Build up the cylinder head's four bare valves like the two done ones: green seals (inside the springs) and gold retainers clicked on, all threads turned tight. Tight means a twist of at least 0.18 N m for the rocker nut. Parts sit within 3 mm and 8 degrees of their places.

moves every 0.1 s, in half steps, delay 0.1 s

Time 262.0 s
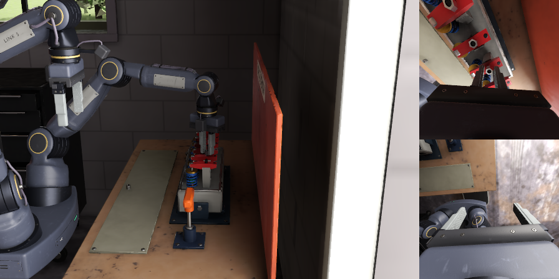C518 R420574529500600500496500400110e349547541 L498635638500600500587500450022e422570656

L498498500500392498500
L496498500500392500500
L498498500500392500500
L498500500500390500500
L498498500500392500500
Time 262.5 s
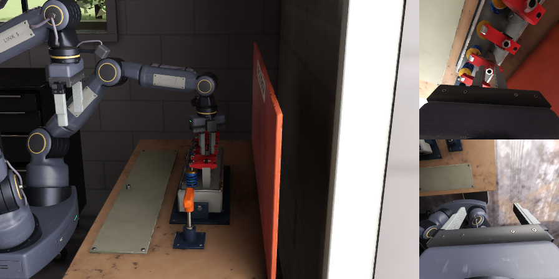C518 R420574529500600500496500400110e349547541 L498635638500600500589500545022e421569651

L496498500500398500500
L498498500500410498478
L498498500500442498500
L498498500500474500500
hold
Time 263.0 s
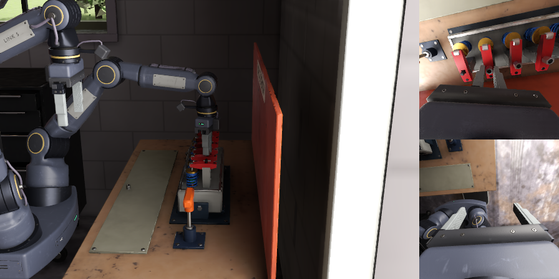C518 R420574529500600500496500400110e349547541 L498635638500600500528500596015e420569646

hold
hold
hold
L496498500500538500500e504502516
L496500500500578500500
L496500500500600500500
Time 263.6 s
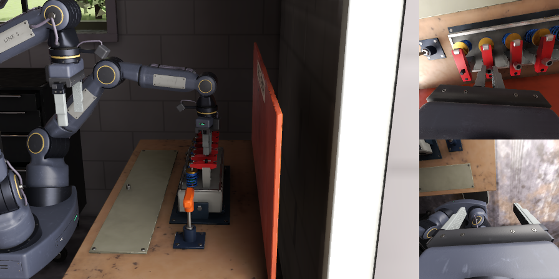C518 R420574529500600500496500400110e349547541 L498635638500600500534500594014e420569647

L496500500500606500500
L496500500500606500500
L496500500500608500500
L498500500500610500500
L498500500500610500500
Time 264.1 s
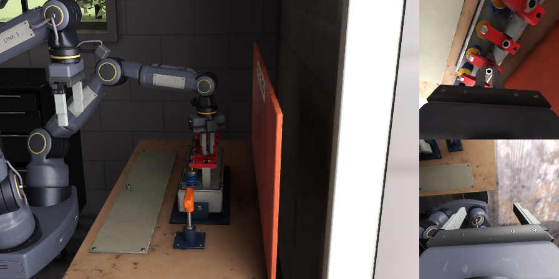C518 R420574529500600500496500400110e349547541 L498635638500600500596499527014e421569652

L498500500500608500500
L496500500500610500500
L496500500500608500500
L496500500500610502500
L496500500500608500500
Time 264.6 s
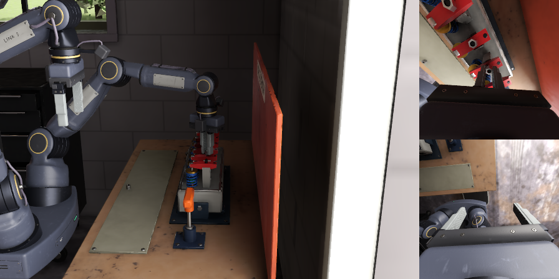C518 R420574529500600500496500400110e349547541 L498635638501600500575499434014e422570657

L498500500500606500500
L498500500502610500500
L498500500500610500500
L498500500500606500500
L496500500502610500500
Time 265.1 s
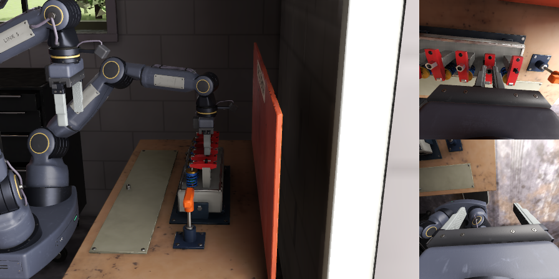C518 R420574529500600500496500400110e349547541 L498636638500600500486500401014e423572661

L496500500500610500500e508512519
L496500500500606500500
L498500500500606500500
L498500500500608500500
L498500500500608500500
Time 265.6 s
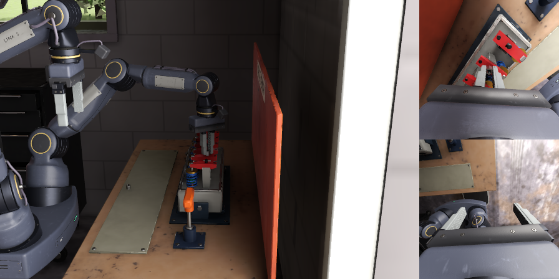C518 R420574529500600500496500400110e349547541 L498636638500600500409500459014e425575666

L498500500500608500500
L496500500500606500500
L496500500500608500500
L496500500500610500500
L496500500500608500500
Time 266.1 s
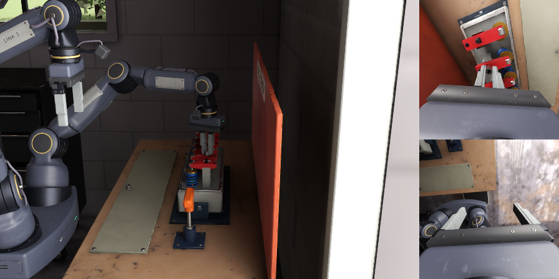C518 R420574529500600500496500400110e349547541 L498636638500600500416500554014e426577669

L496500500500608500500e510516515
L498500500500608500500
L498500500500602500500
L496500500500588500510
L496500500500556500508
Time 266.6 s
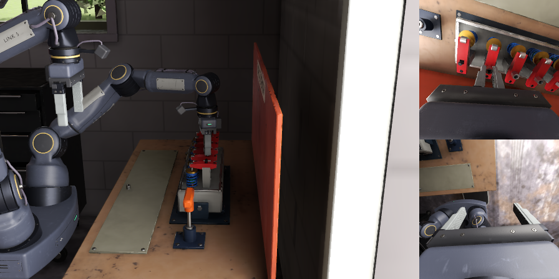C518 R420574529500600500496500400110e349547542 L498636638500600500498500600014e428580672

L496500500500528500500
hold
hold
hold
hold
hold
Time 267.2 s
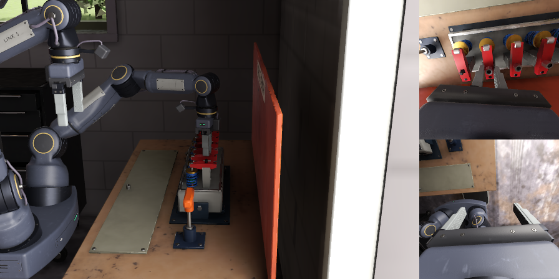C518 R420574529500600500496500400110e349547542 L498636638500600500525500597022e428581673

L498498500500462500500
L498498500500422500500
L498498500500402498500
L498498500500396498500
L498496498500392500500
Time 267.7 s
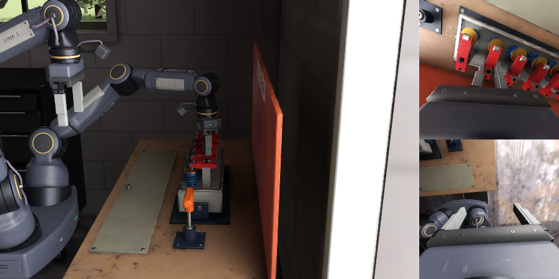C518 R420574529500600500496500400110e349547542 L498636638500600500470500595022e427579671

L498496500500390500500e499496488
L498498500500390500500
L498500500500392500500
L498498500500394500500
L496498500500394500500
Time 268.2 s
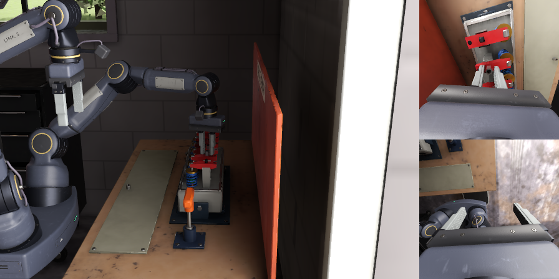C518 R420574529500600500496500400110e349547541 L498636638500600500404500526022e426577668

L496498500500392500500
L498498500500390500500
L498498500500392500500
L498498500500390500500
L498500500500390500500
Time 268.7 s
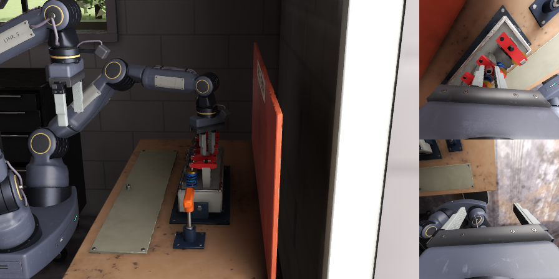C518 R420574529500600500496500400110e349547541 L498636638500600500425500434022e424574664

L498500500500390500500
L498498500500392500500e497496492
L498498500500390500500
L498498500500390500500
L498500500500392500500
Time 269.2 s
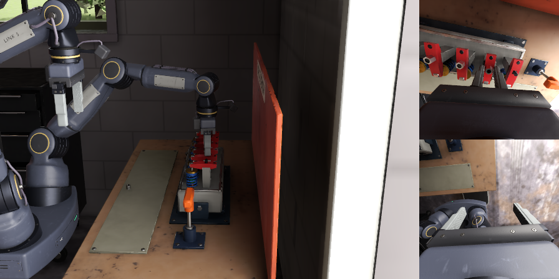C518 R420574529500600500496500400110e349547541 L498636638500600500515500401022e423572661

L496498500500392498500
L496498500500394498500
L498498500500392500500
L498498500500392500500
L498498500500390500500
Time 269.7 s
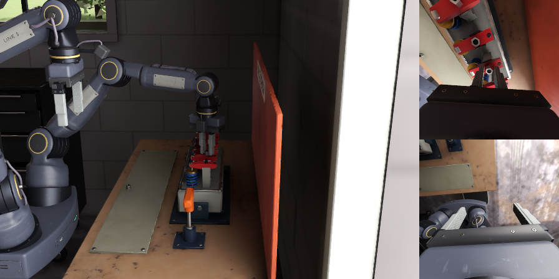C518 R420574529500600500496500400110e349547541 L498636638500600500591500459022e422570656

L498498500500392500500
L498500500500394500500
L498500500500394498500
L496498502500390498500
L496498500500392500500
